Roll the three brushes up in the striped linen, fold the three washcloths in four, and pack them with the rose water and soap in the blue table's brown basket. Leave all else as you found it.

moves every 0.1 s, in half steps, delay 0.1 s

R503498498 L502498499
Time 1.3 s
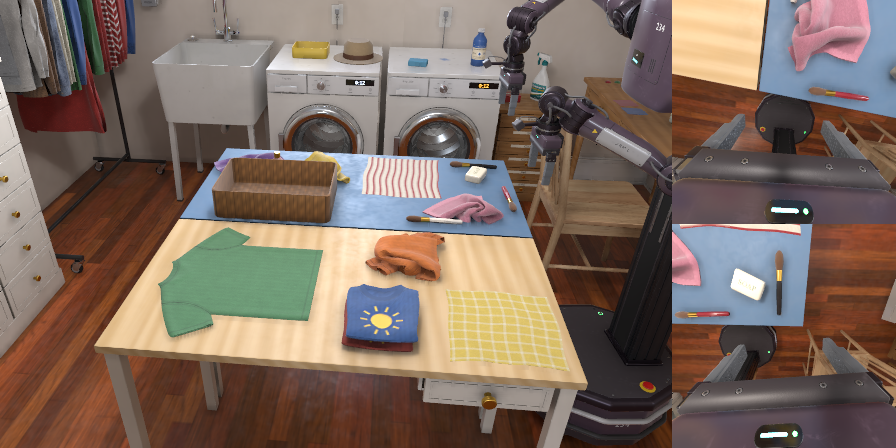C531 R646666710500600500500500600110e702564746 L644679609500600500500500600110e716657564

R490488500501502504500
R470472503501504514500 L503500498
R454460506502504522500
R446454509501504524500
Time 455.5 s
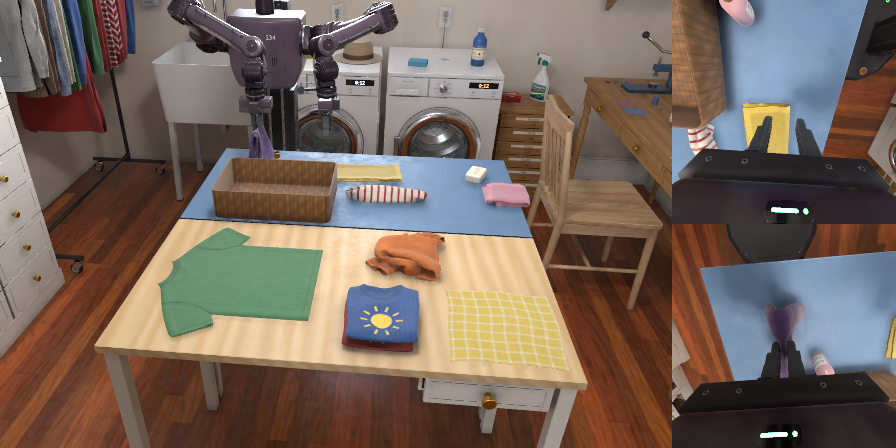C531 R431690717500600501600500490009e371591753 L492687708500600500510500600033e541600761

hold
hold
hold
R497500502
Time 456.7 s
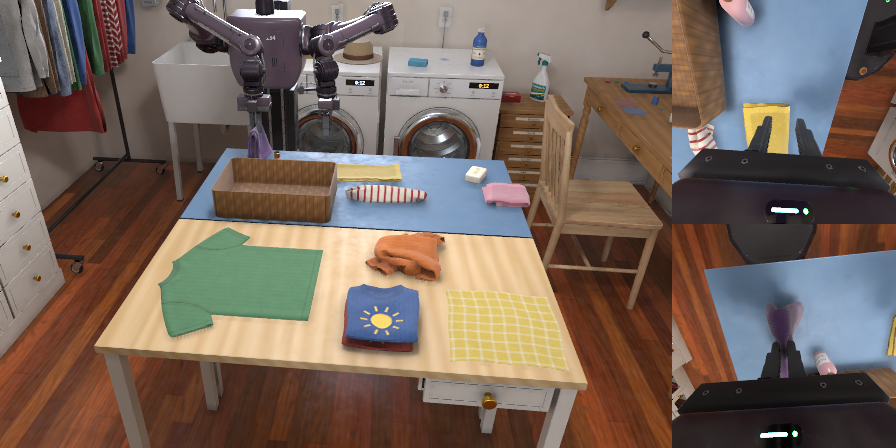C531 R430689717500600501599500489009e370590754 L492687708500600500510500600033e541600761

hold
hold
hold
hold
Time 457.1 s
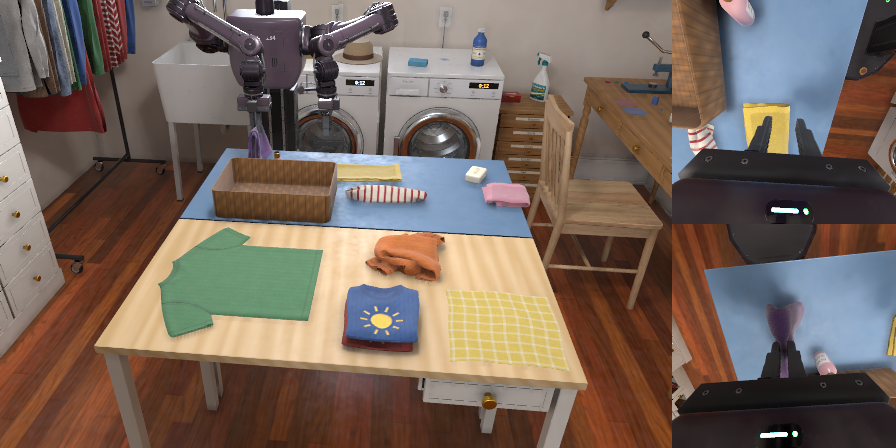C531 R430689717500600501599500489009e370590754 L492687708500600500510500600033e541600761

hold
hold
hold
hold
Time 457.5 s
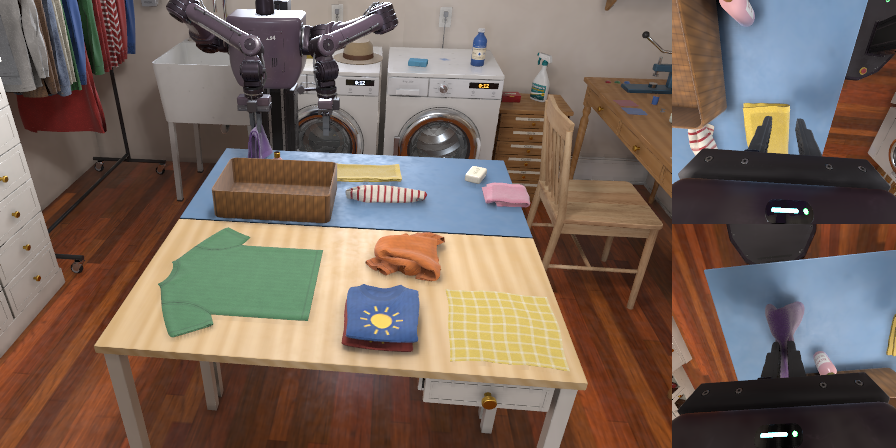C531 R430689717500600501599500489009e370590754 L492687708500600500510500600033e541600761

hold
hold
hold
hold
hold
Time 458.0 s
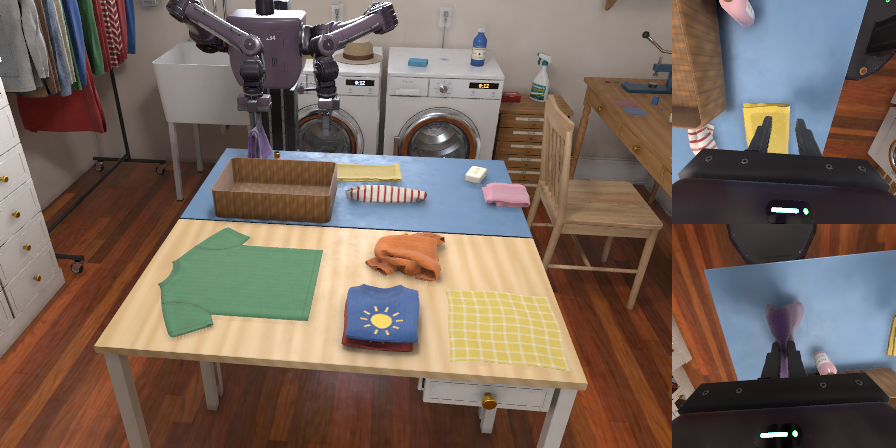C531 R430689717500600501599500489009e370590754 L492687708500600500510500600033e541600761

R494498502497500487500
R492498503496500475500
R490500503497502470500
R491500502497500470500
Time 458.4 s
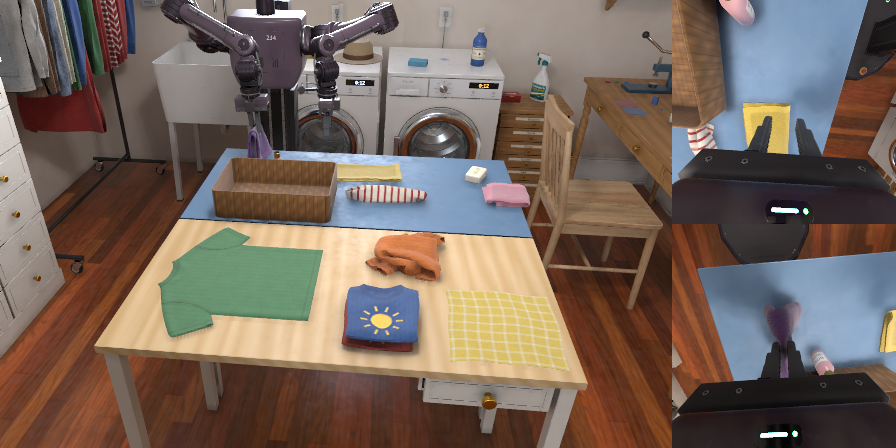C531 R429689717509600499599491490009e362591755 L492687708500600500510500600033e541600761

R492500503497500470500
R492500503496500472500
R490500503496500472500
R487500503498500471500
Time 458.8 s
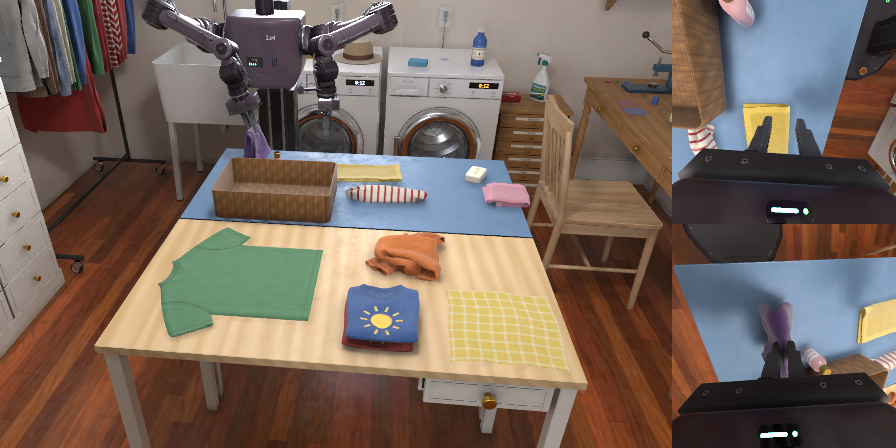C531 R427690717530595497595469490009e345596757 L492687708500600500510500600033e541600761

R485504504498500471500
R485504504496500472500
R485510504496500472500
R484516505498500471500e450542526
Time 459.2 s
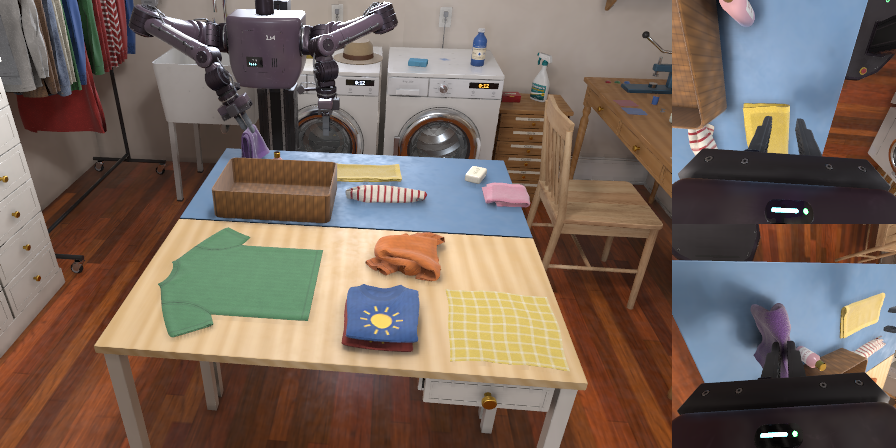C531 R425691717549587494586450491009e331604762 L492687708500600500510500600033e541600761

R482524503496500472497e458540525
R480528503498500474500e464544523
R480532503499500476500
R478532504497500477500
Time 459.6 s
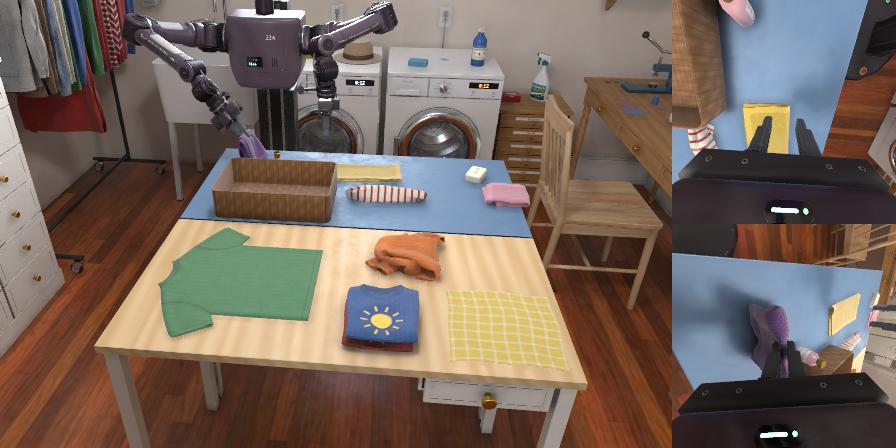C531 R421696718566575493575434492009e321613768 L492687708500600500510500600033e541600761

R476530506497500480500
R475526504498500484500
R475526504499500486500e485538517
R475526504499500486500e483538518
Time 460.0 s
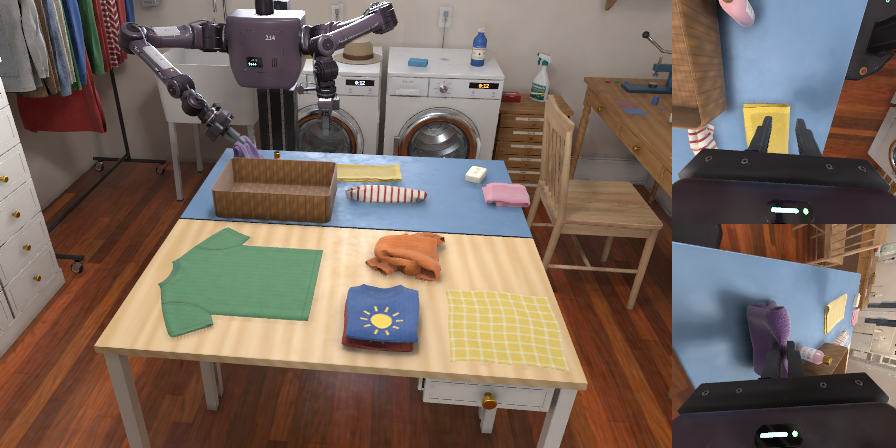C531 R416703718576565491564424493008e315621773 L491687708500600500510500600033e541600761

R474524505499500488500e483534518
R471522505499500488500
R471520505499500488500
R472518504498500491500
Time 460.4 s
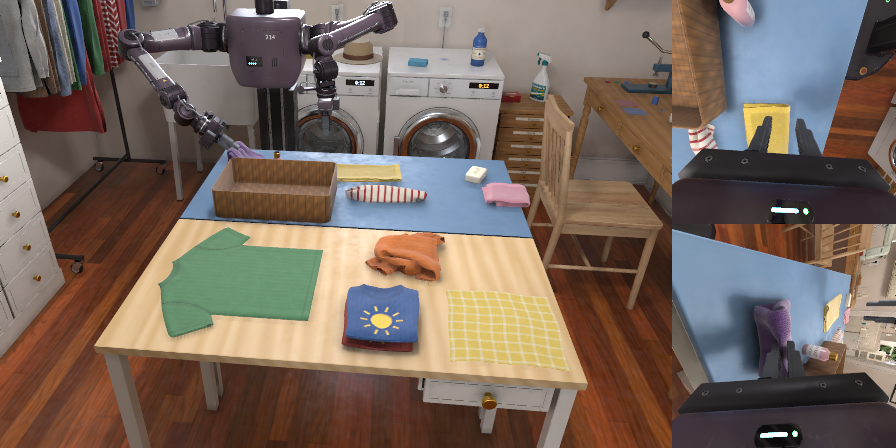C531 R410708719581557491557418494008e312628778 L491687708500600500510500600033e541600761

R474514505499500493500
R471512505499500493500
R471512505499500493500
R471510505499500493500
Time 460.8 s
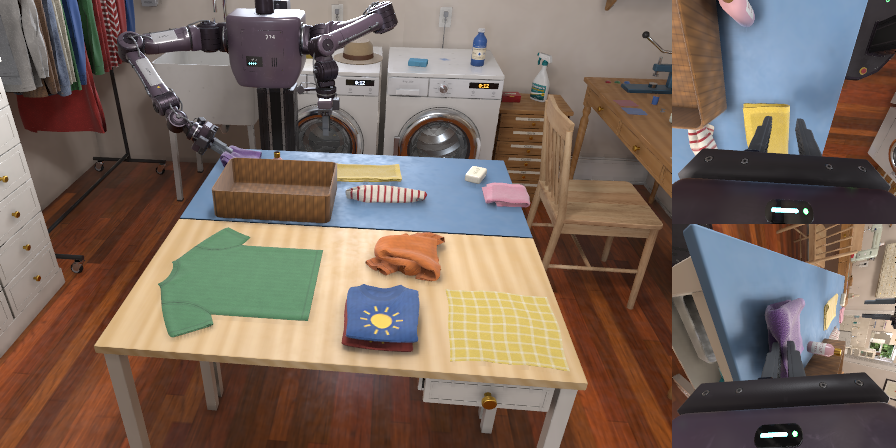C531 R404712720585553491552415494008e310631781 L492687708500600500510500600033e541600761

R471508505499500493500e492518516
R471506505499500493500
R470504503
R472502504499500496500
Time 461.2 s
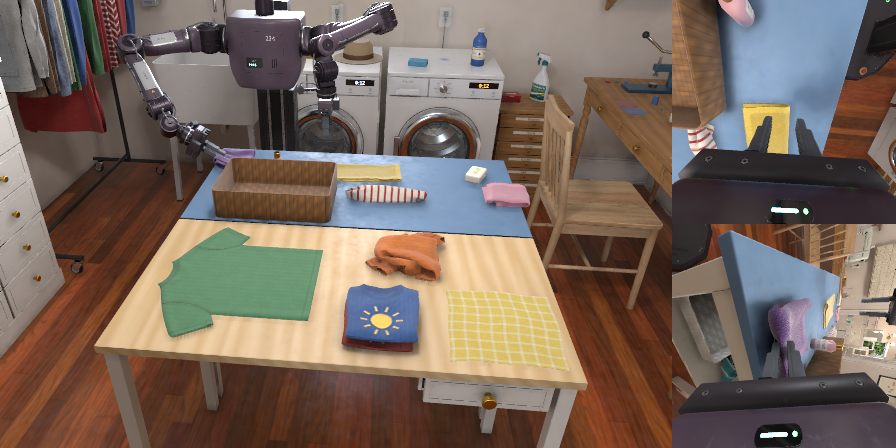C531 R397714720587548491548413495008e308634785 L492687708500600500510500600033e541601761

R484502505
R494500502
hold
hold
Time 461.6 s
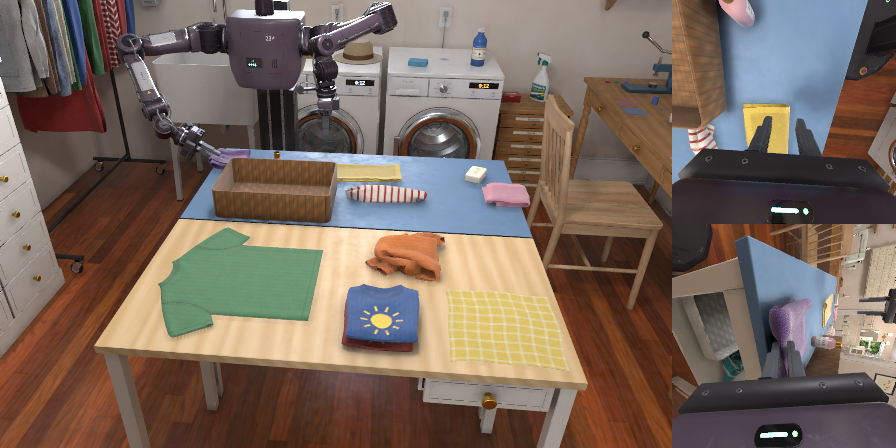C531 R393715721588547491547412495008e307634787 L491687708500600500510500600033e541601761

hold
hold
R502498503
R504498502
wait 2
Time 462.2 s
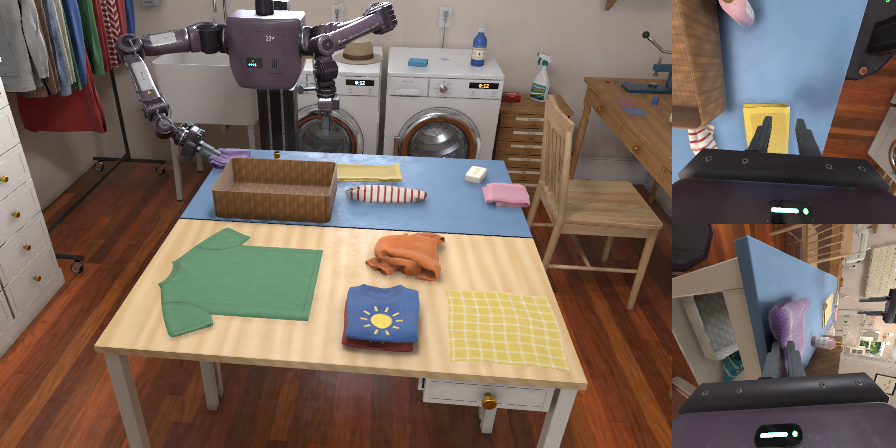C531 R394715721588547491547412495008e307634787 L491687708500600500510500600033e541601761

hold
R500500503
R495502504
R492506503499500498500
R490508503
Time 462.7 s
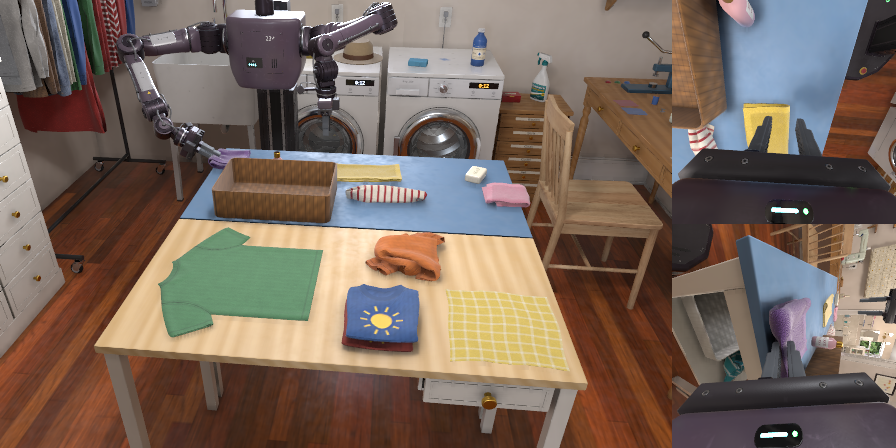C531 R393715721588547491547412495008e307634787 L491687708500600500510500600033e541601761

R488510504
R490508503
R491506502
R494504502
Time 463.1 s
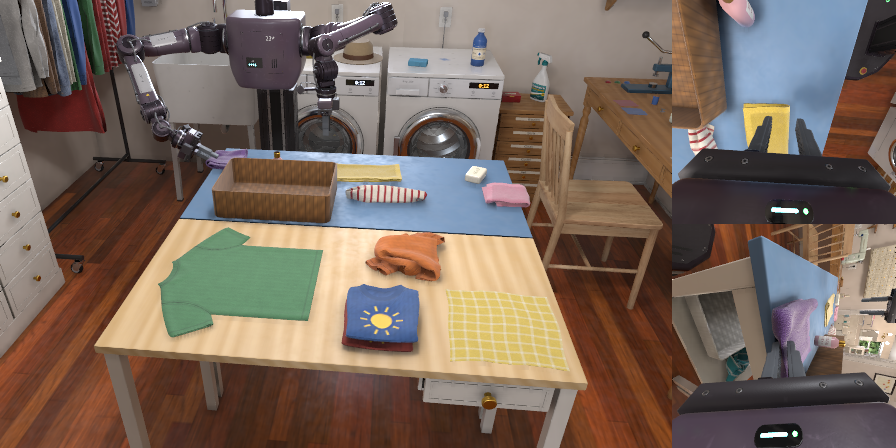C531 R391718721588547490546411495008e307635787 L491687708500600500510500600033e541601761

R497504502
hold
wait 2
R500500503501500502531
hold
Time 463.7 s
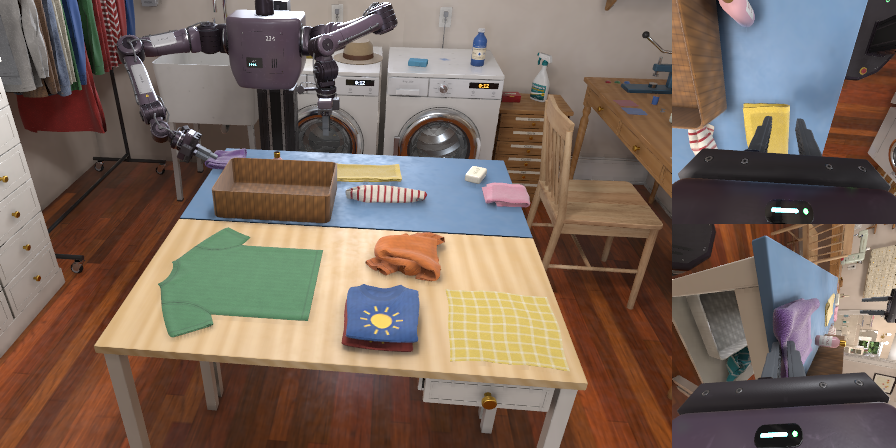C531 R390718721588546490546411495009e307635787 L491687708500600500510500600033e541601761

hold
hold
hold
hold
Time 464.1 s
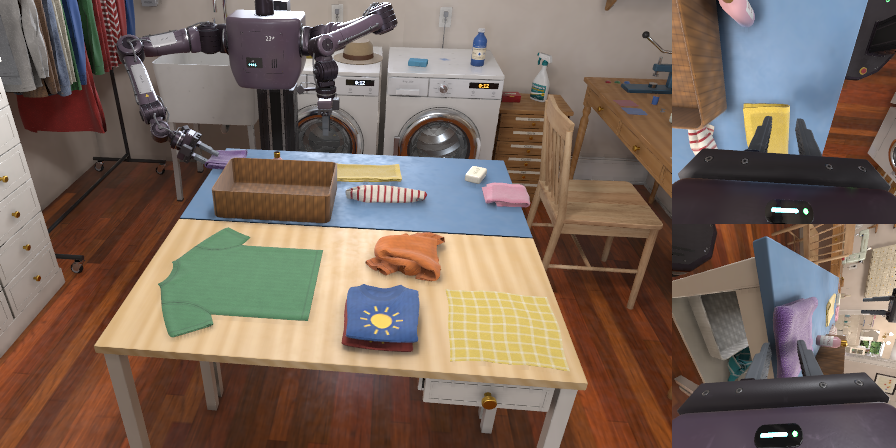C531 R390718721588547491547412495040e307635787 L491687708500600500510500600033e541601761

hold
hold
L509502498500510500503
L516504495500520500506
L521506494500522500500
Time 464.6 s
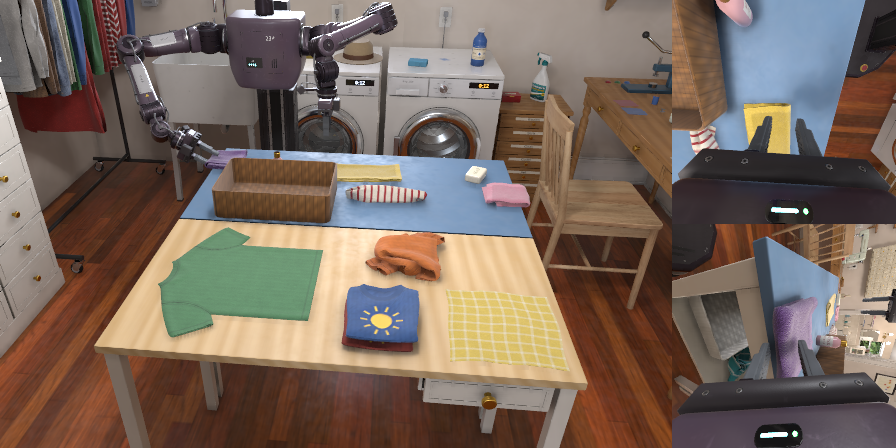C531 R390718721588547491547412495040e307635787 L493687707500600500515500599033e541601762

L521508494500522500509e503496500
L520508497500524500500
L519508495500524500503
L519508495500522500500
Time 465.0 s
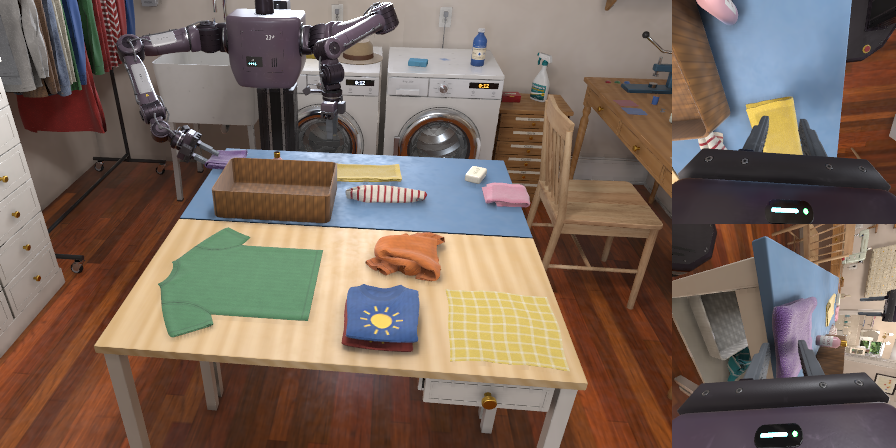C531 R390718721588547491547412495040e307635787 L496689706500600500530500595042e542601762

L521508494500524500500
L521508494500526500500
L522510496500524500505
L522512496500524500500
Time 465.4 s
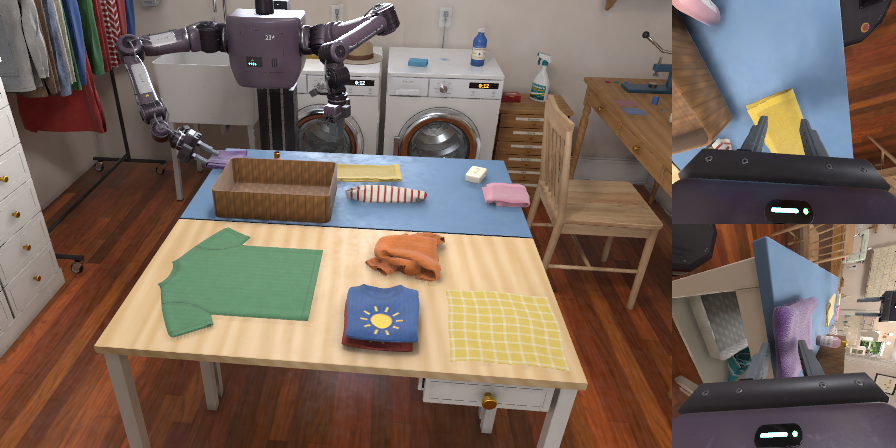C531 R390718721588547491547412495040e307635787 L501691704500600500549500587050e543602763

L521512494500526500500
L521510494498526501500
L522512496498526501504
L522512496499528498500
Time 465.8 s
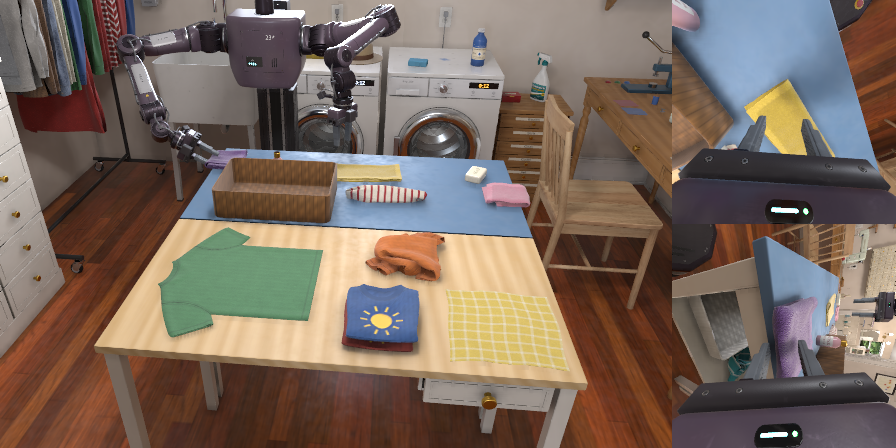C531 R390718721588547491547412495040e307635787 L506694702499600500565500576054e544603763

L521512494499528498500e501510494
L521512494500528500500e501514494
L522514496500530500503e502514496
L524512494500532500500e502512496
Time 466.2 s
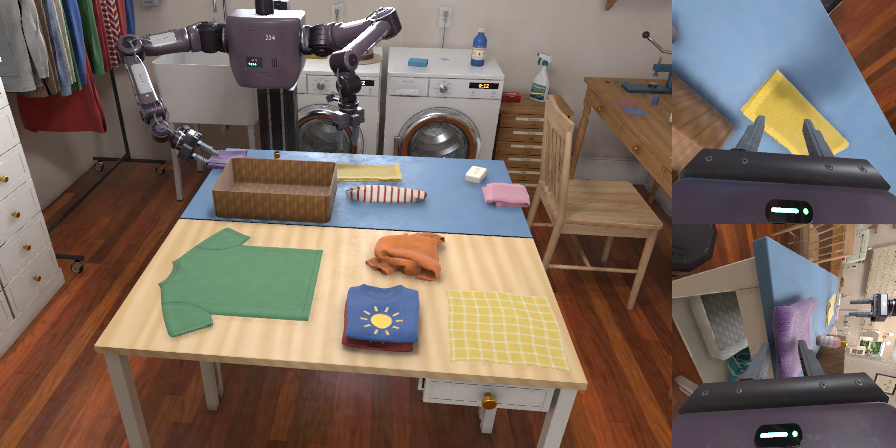C531 R390718721588547491547412495040e307635787 L511697701500600500580500560057e545605763

L524512494500534500500e504516495
L525512493500534500500
L526512495500534500500
L524512494500534500500
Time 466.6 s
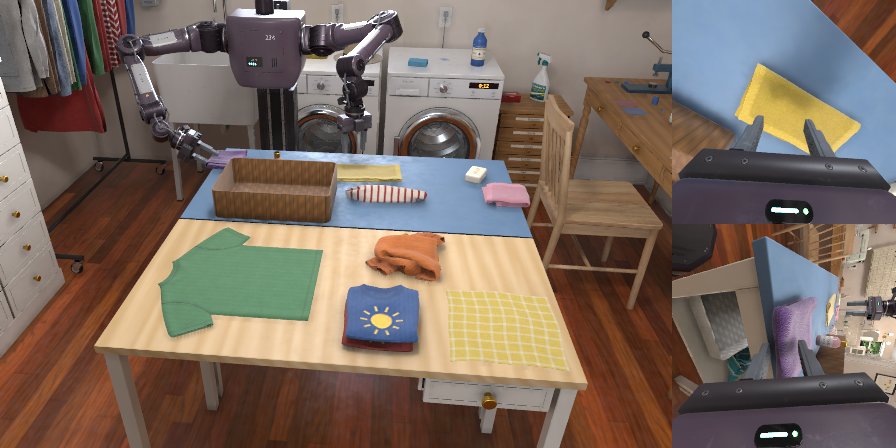C531 R390718721588547491547412495040e307635787 L516700699500600500593500537057e546608763

L522514496500534500503e501514494
L520514497500532500500e502516496
L520516497500528500500e501516494
L516516495499524498500
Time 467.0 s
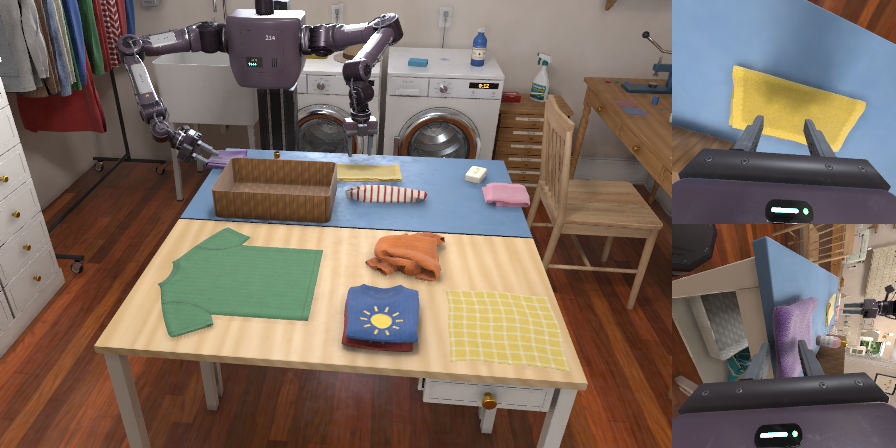C531 R390718721588547491547412495040e307635787 L521704697500600501599500513060e547610763

L516518498499520498500
L513520500500516500500e501516494
L510522500498510501500e502524493
L507524499498506501500
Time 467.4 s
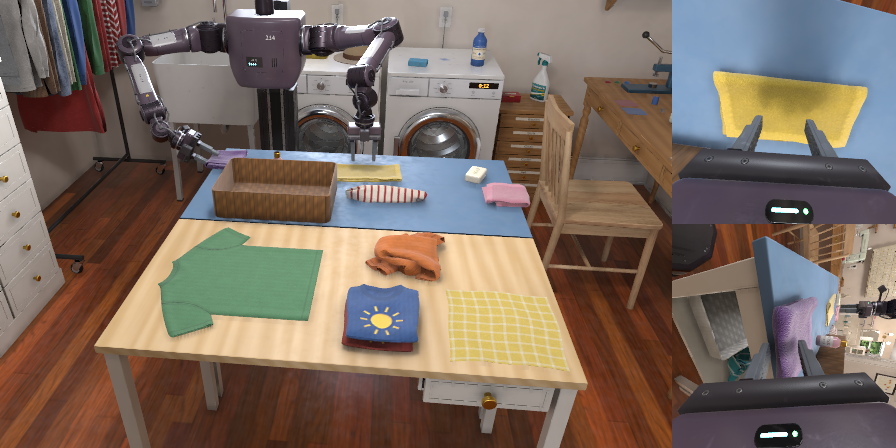C531 R390718721588547491547412495040e307635787 L524708696500600500600500499060e547613763

L506528501
L502538503e496524488
R498498501 L501542502e495526486
L501528502e494514489
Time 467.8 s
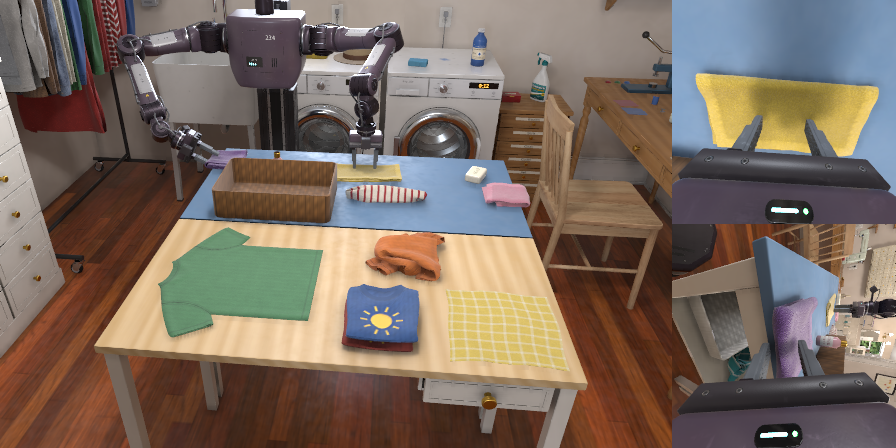C531 R390718721588547491547412495040e307635787 L525716696500600500600500497060e548618762

L500506503500500500500e495506491
L500498503e495500494
Le495500494
hold
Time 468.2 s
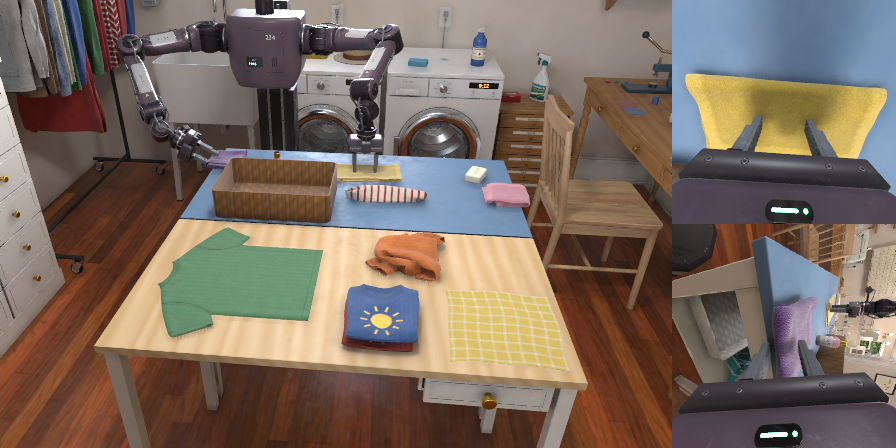C531 R390718721588547491547412495040e307635787 L526718696500600500600500497060e547619761

hold
hold
L500502503
L500506503
L500508503
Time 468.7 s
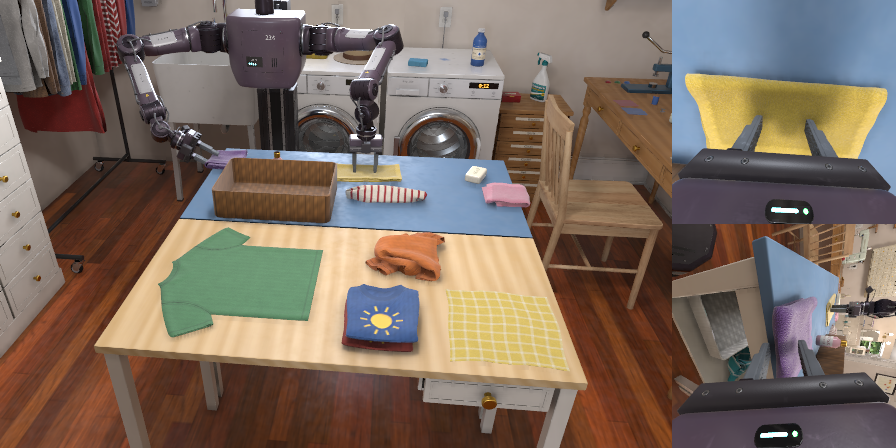C531 R390718721588547491547412495040e307635787 L525718696500600500600500497060e547620761

L500508503500500500494
hold
L500506503500500500494
hold
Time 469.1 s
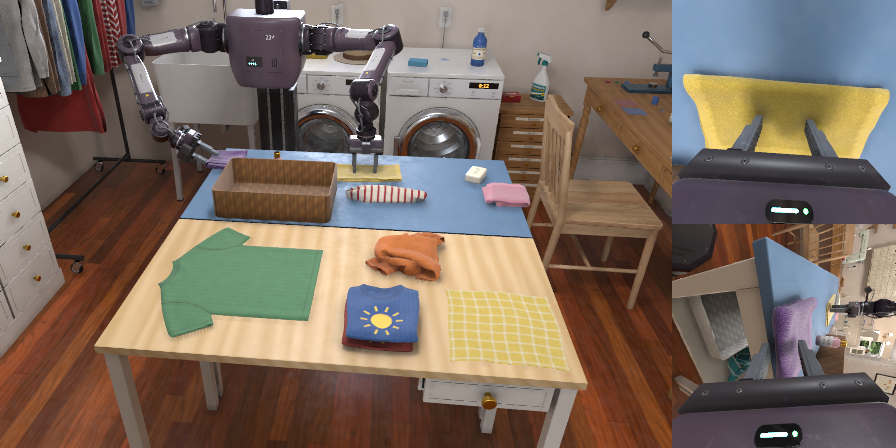C531 R390718721588547491547412495040e307635787 L525719696500600500600500497058e547620761

L500506503500500500494
hold
hold
hold
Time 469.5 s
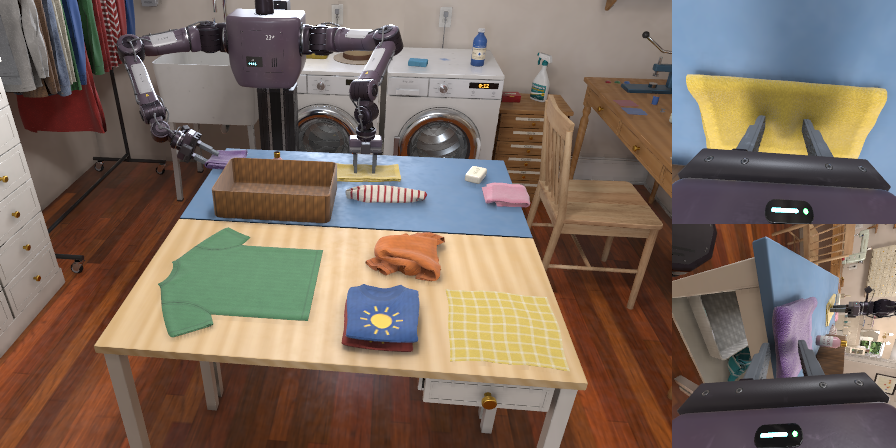C531 R390718721588547491547412495040e307635787 L525719696500600500600500497049e547620761

L502508503500500500494
hold
L502506503502500499495
hold
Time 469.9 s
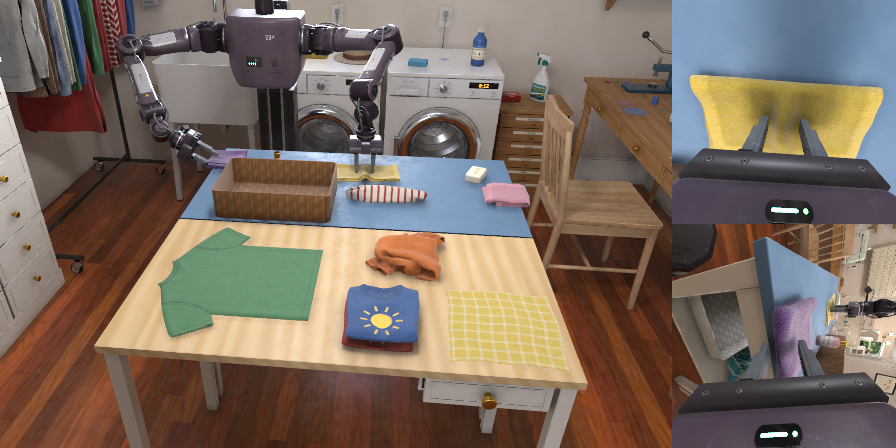C531 R390718721588547491547412495040e307635787 L525719696500600499600500497039e547620761

L501508504500500500494
hold
L502508503500500500494
hold
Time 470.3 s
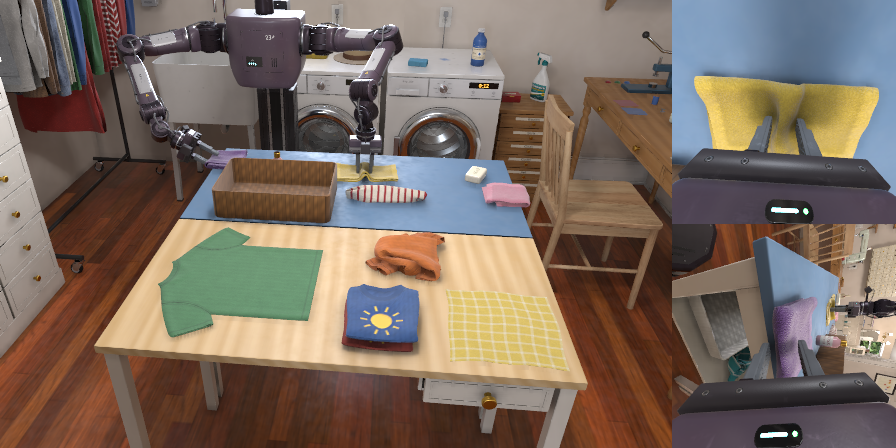C531 R390718721588547491547412495040e307635787 L525719696500600499600500497033e547620761

L502508503503500500494
hold
L501508504500500500495
hold
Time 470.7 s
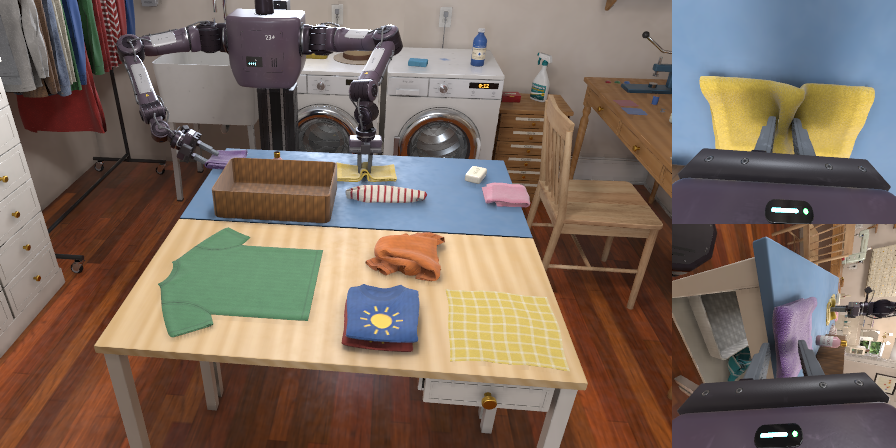C531 R390718721588547491547412495040e307635787 L525719696500600500600500497023e547620760

L501508504500500500494
hold
L501510504500500500495
hold
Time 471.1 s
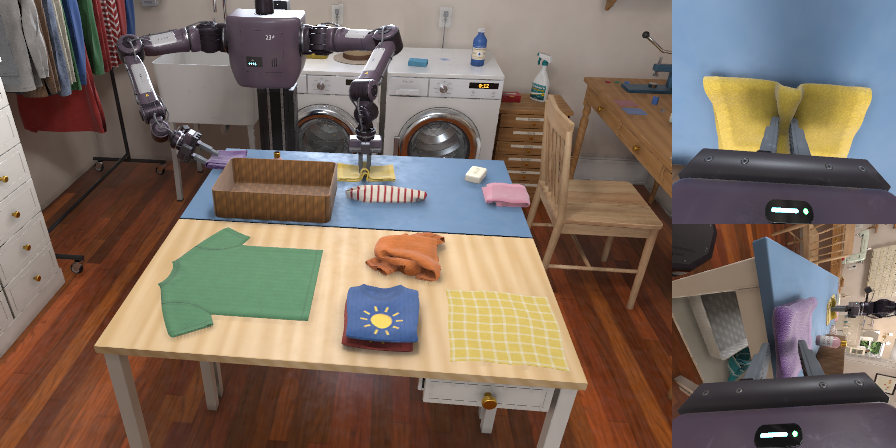C531 R390718721588547491547412495040e307635787 L525719696500600499600500497012e547620761

L504508505503500500496
hold
L501510504500500500496
hold
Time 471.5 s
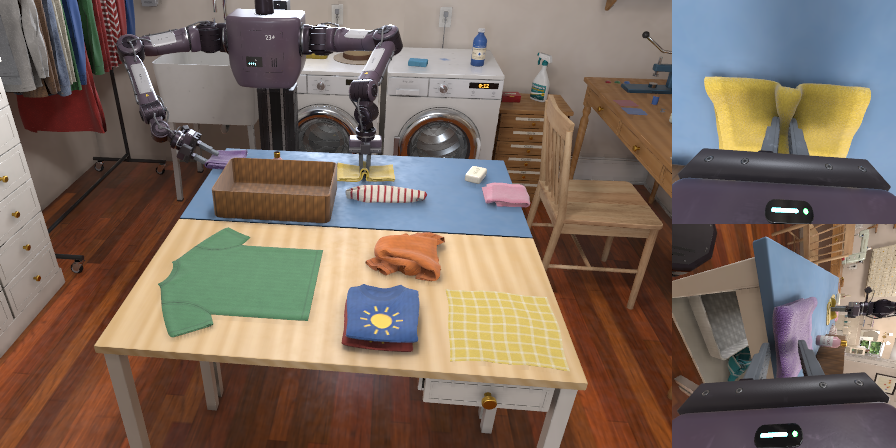C531 R390718721588547491547412495040e307635787 L525719696500600500600500497011e547620760

hold
L502508503
hold
hold
L502496506502498499500
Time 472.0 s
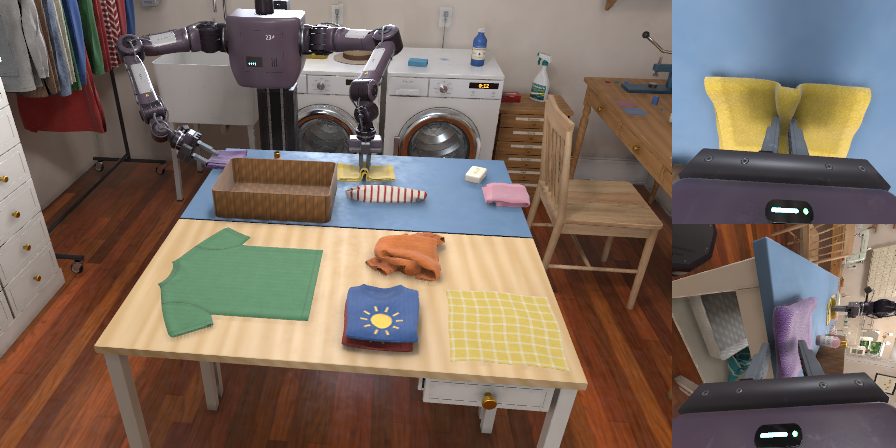C531 R390718721588547491547412495040e307635787 L525719696500600500600500497011e547620761

L502484506
L502472506
L501464504
L500460503
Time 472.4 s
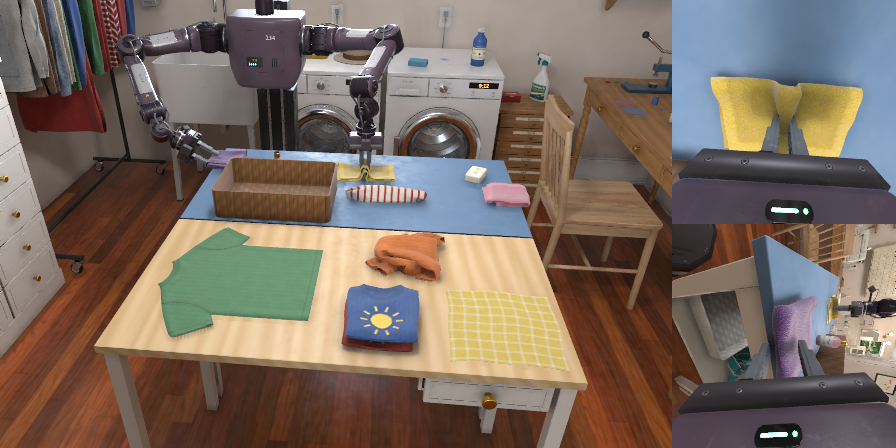C531 R390718721588547491547412495040e307635787 L526716696500600500600500497011e548619762

L500458503
L498456501502498499500
L497454500
L497454500
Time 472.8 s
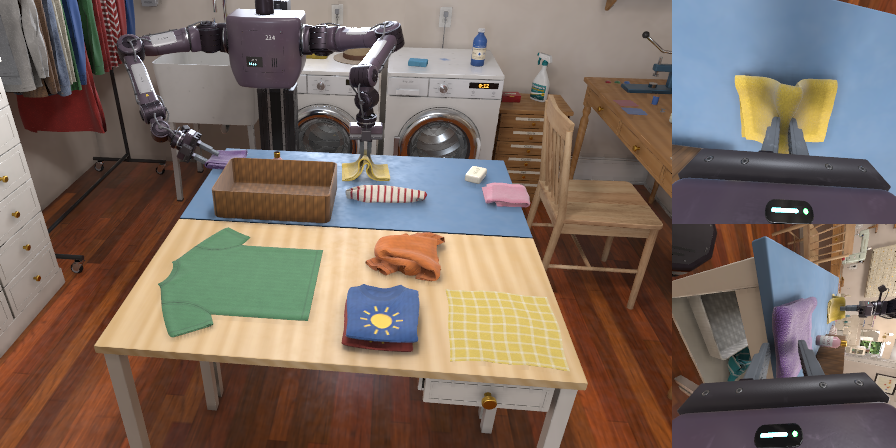C531 R390718721588547491547412495040e307635787 L525706696500600501600500498011e548617763

L500454500
L498456501500498500500
L497458500500496500500
L495462496500492500500
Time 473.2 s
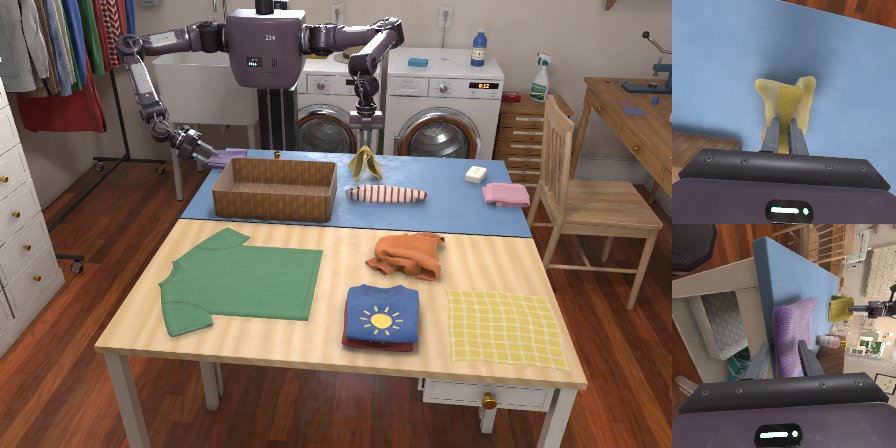C531 R390718721588547491547412495040e307635787 L525696696500600501600500499011e548614764

L492466496500490500500e487480490
L493470498500490500500e485474491
L493472498500492500500e485476491
L494482499500494500500
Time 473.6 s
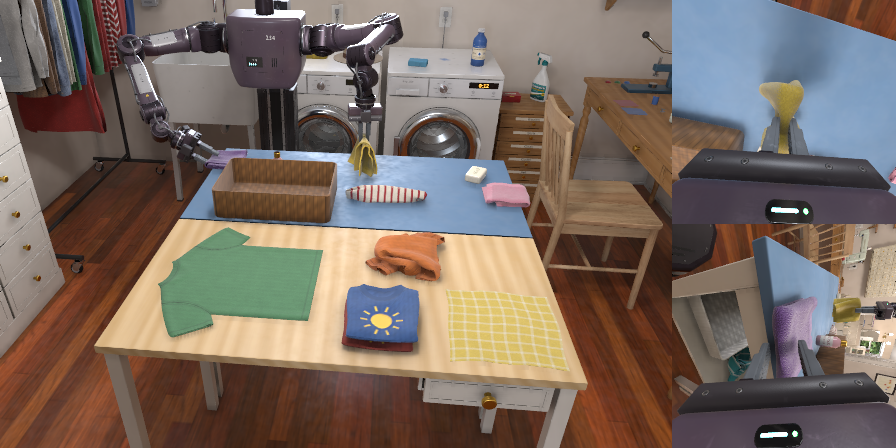C531 R390718721588547491547412495040e307635787 L524689695500600501600500506011e547610764

hold
hold
hold
hold
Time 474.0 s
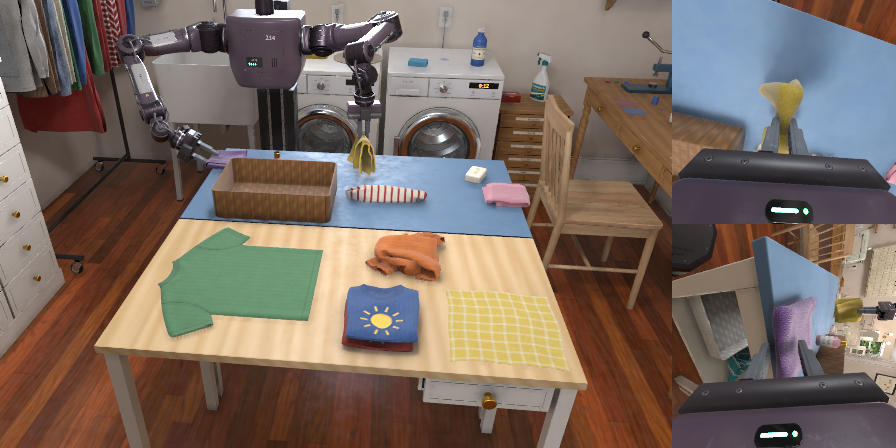C531 R390718721588547491547412495040e307635787 L523688694500600501600500507011e546608763

hold
hold
hold
hold
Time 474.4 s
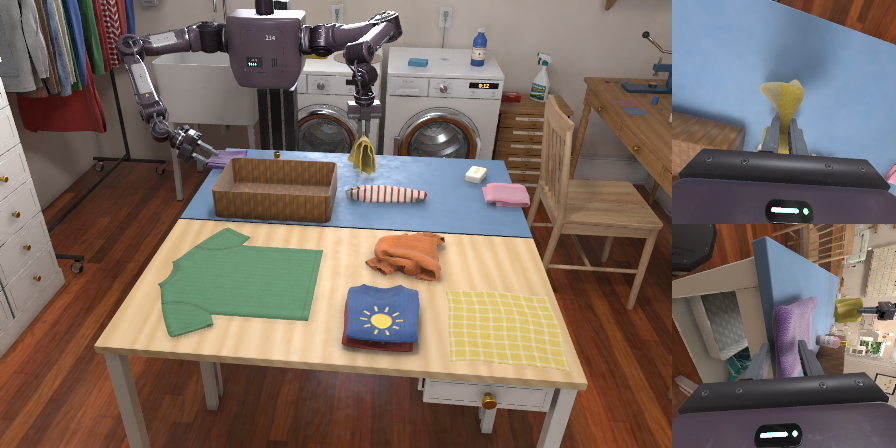C531 R390718721588547491547412495040e307635787 L523688694500600501600500507011e546608763

hold
hold
hold
hold
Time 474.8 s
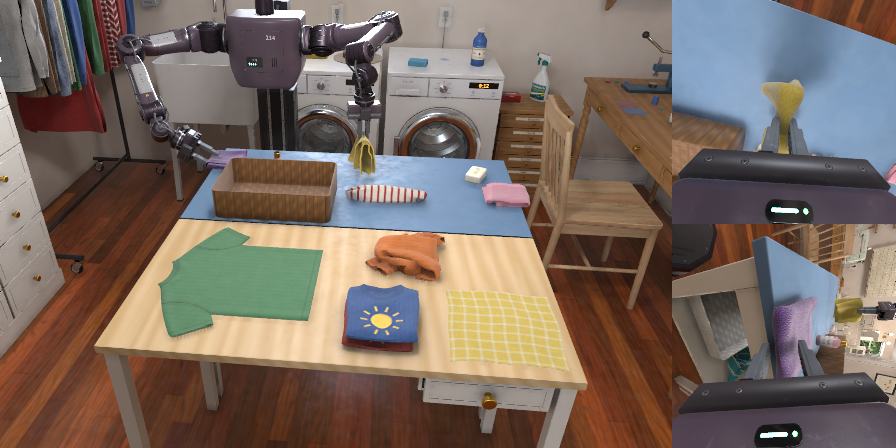C531 R390718721588547491547412495040e307635787 L523688694500600501600500507011e546608763

hold
hold
hold
hold
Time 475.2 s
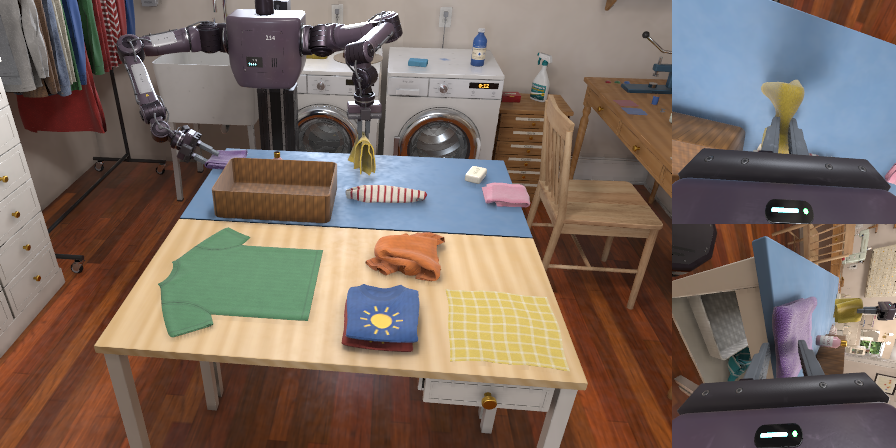C531 R390718721588547491547412495040e307635787 L523688694500600501600500507011e546608763

hold
hold
hold
hold
hold
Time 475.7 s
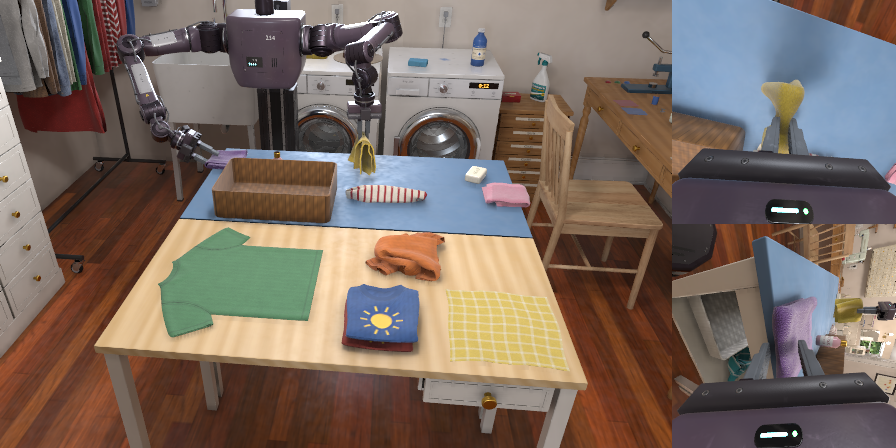C531 R390718721588547491547412495040e307635787 L523688694500600501600500507011e546608763

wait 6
L486470495499502506500
L473440488499506508500
L465430484499508511500
L461436482499508511500
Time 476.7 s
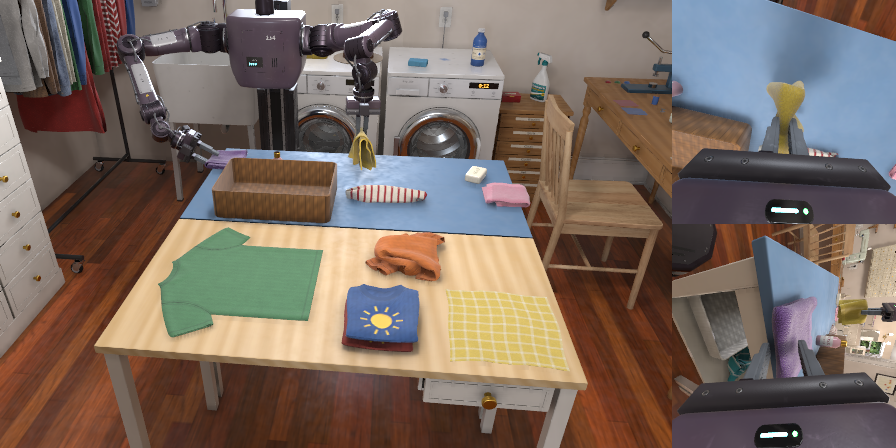C531 R390718721588547491547412495040e307635787 L521682693497600500600503505011e544605763

L460448481500506513500e467462483
L456458479500506513500e463462481
L451472472499506516500e463478475
L447482468499506516500e463492468
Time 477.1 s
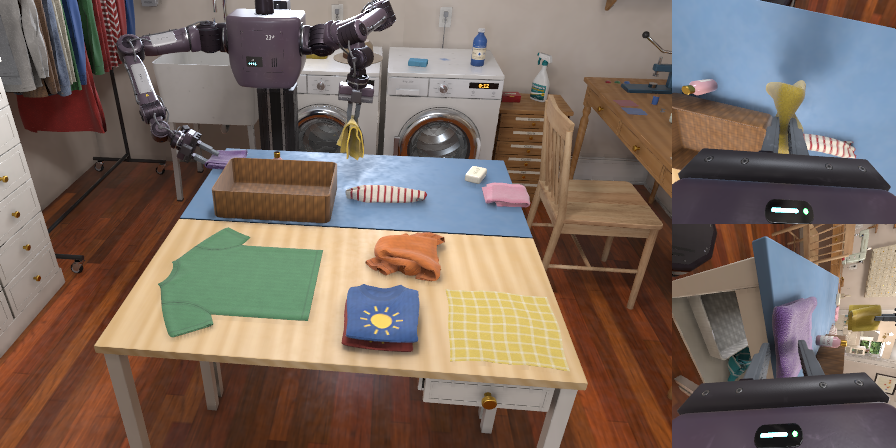C531 R390718721588547491547412495040e307635787 L511670688488599501599512499011e538597760

L442490461499506516500
L436490453501508517500
L431490450501506517500
L427490448499506518500
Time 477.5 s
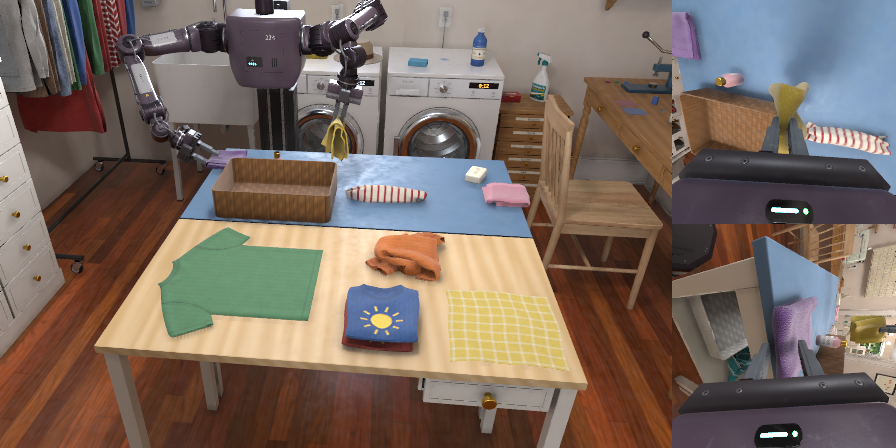C531 R390718721588547491547412495040e307635787 L499667679476597502597524495011e529596752

L424492450499506518500
L422494454500504520500
L422496462500502520500
L423498469500500520500
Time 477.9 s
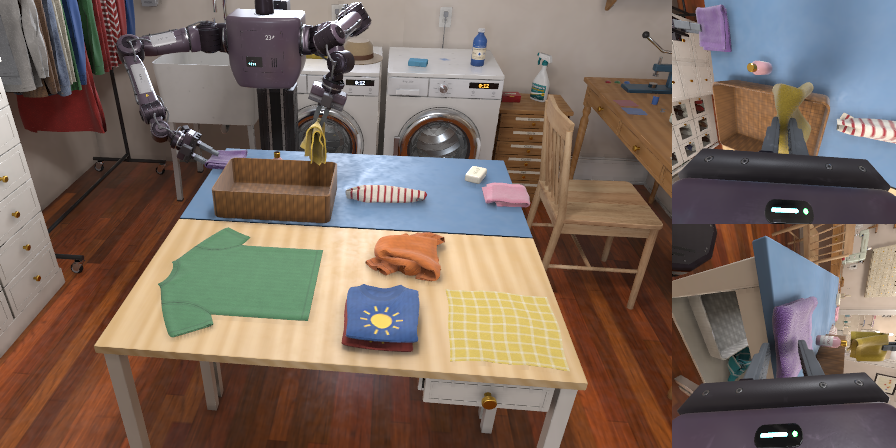C531 R390718721588547491547412495040e307635787 L482666668464593504593537491011e514599742

L419504474502500522500
L416514479502500522500
L415524482502500522500
L419528484500500523500
